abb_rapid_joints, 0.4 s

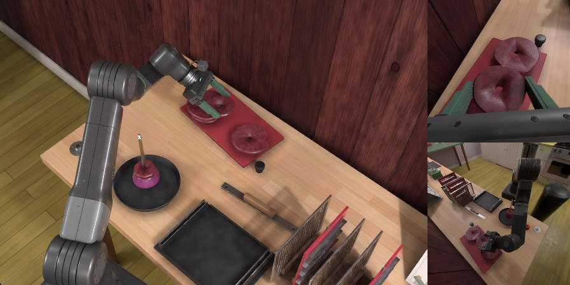R joints -22 65 58 -52 74 -60, 743 46 103, 19 -74 -64, -97 -25 0, 81. Torso joints 471. Base. Camera -244 -587 1420, 51 34 -79, 56 -83 0
MoveAbsJ [-21.6,64.5,58.2,-52.2,74.4,-59.7], vmax, fine, tool0;
g_MoveTo 80.8;
Set_torso [471.2];
Set_base [0.0,0.0,0.0];

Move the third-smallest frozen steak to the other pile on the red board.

MoveAbsJ [-13.9,61.5,66.8,-55.3,68.5,-57.1], vmax, fine, tool0;
g_MoveTo 70.9;
